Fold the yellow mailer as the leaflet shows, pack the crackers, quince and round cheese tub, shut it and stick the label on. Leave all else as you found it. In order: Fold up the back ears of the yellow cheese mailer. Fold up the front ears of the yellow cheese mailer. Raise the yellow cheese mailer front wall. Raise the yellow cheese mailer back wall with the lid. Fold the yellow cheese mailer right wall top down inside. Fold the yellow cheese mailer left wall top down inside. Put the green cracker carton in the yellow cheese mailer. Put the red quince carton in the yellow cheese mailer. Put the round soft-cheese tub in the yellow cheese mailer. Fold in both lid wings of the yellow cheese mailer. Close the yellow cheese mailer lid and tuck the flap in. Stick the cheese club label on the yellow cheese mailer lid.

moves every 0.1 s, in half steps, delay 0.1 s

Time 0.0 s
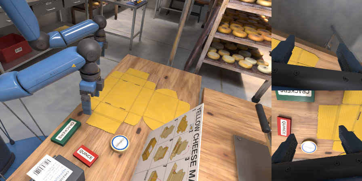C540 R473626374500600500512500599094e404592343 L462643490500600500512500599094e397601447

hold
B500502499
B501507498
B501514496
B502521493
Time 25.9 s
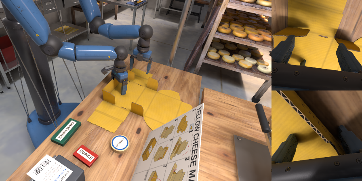C540 R496663446502600498440503580093e418597431 L527640466500600501594501466094e460593504

L584516459500504500500
L578512446498508499500
R503524497 L559514456498508499500
L540522473
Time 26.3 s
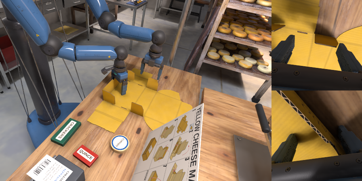C540 R496663446502600498440503580093e418597431 L544643457499600500592501461094e474582496

L527540485
L520554493500502500500
L511556498
L502548501
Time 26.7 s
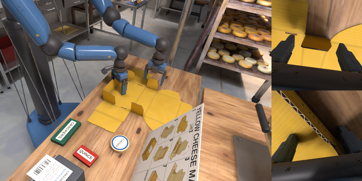C540 R496663446502600498440503580093e418597431 L546653456499600501592501461094e479576493

L494532504
L487516506
L485504507
L485498507
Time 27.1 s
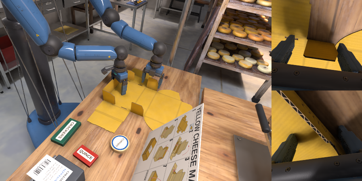C540 R496663446502600498440503580093e418597431 L543655457500600500592500461094e476580495

L479490509
L472482513
L466482515
L464486516
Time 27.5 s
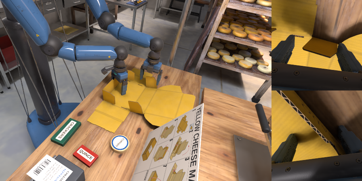C540 R496663446502600498440503580093e418597431 L540650458503600499592497461094e469586498

L463490518
L461494519
L461498519505500510500
L459502519
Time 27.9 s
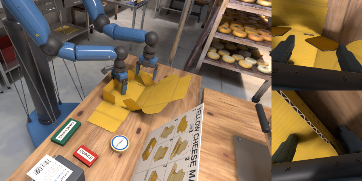C540 R496663446502600498440503580093e418597431 L532645462502600499592498461094e463591502

L458506520506500513500
L458510520506500517500
L461514519507500515500
L463518518505500510460
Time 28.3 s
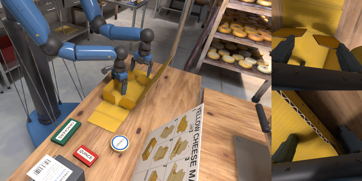C540 R496663446502600498440503580093e418597431 L523644465497600501592503461094e457594504

L479520511501500503460
L494520504498500495460
L499518502500500496460
hold
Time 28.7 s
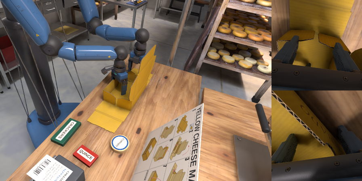C540 R496663446502600498440503580093e418597431 L519646467500600500592500460056e452597507

L505512498
hold
L507510498
hold
R503522499
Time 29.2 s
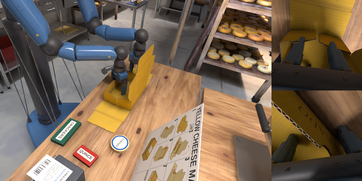C540 R496663446502600498440503580093e418597431 L520646467500600500592500461052e452597507

R497510501
R492490503
R492454503
R497420501
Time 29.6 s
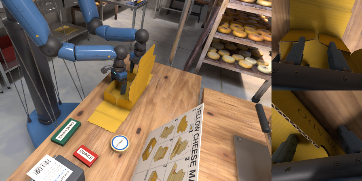C540 R495658446501600500440501580094e416598431 L520646467500600500592500460052e452597507

R498424495503502503500
R494440487502506505500
R490456470503514508500
R482470451507522511460
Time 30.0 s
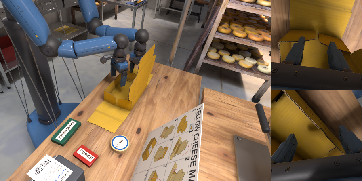C540 R494644443498600502444498583094e417598430 L520646467500600500592500460052e452597507

R480482435507528511460 L498510493
R483492427505532508460 L494510487
R492498420502534505500 L492510482
R501502417499534502460 L491510479
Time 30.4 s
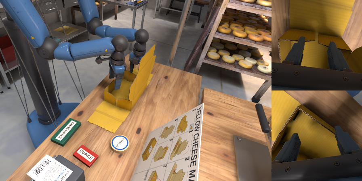C540 R490641427493600507466491593064e416598424 L519645464500600500592500461052e452597506

R507506415499534497460 L492512482
R506508410495534496460 L493512485
R502512409493534495460 L493518489499500502500
R499516408493534495460 L495522496
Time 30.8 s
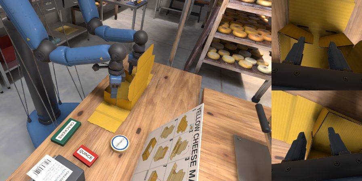C540 R491643405498600506495494600028e415598418 L518646461500600500592500461053e452597505

R490522407495534496465 L498522499
R482526406494534498500
R475532407494534500500
R469536411496532500500
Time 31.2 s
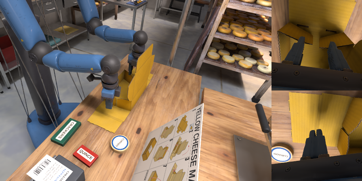C540 R486649384500600502521498598000e413599413 L518646461500600500592500461053e452597505

R464542420496532500500
R462548432496528500500
R472546455497520501500
R485538477497512501500
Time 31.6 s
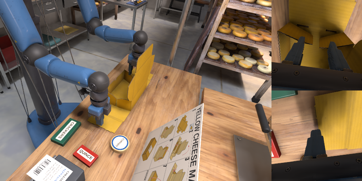C540 R479658372501600500537499593000e409600410 L518646461500600500592500461053e452597505

R497524492
R501510498500500500500
R503502499
hold
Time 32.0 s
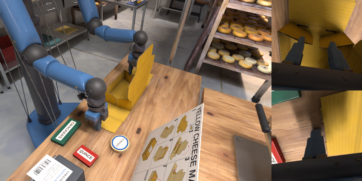C540 R479661371501600500539500592000e409600410 L518646461500600500592500461053e452597505

hold
hold
R505502498
R507504498
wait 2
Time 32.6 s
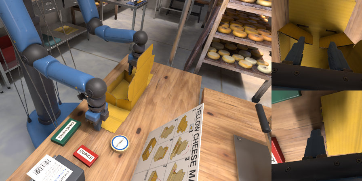C540 R479661371501600500539500592000e409599410 L518646461500600500592500461053e452597505

R504514500
R506524502500502500500
R508520507
R509510510
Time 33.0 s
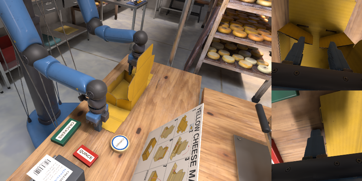C540 R479663371500600499540500592000e410599410 L518646461500600500592500461053e452597505

R511508515
R511508517
R508498512
R505488508503500499500
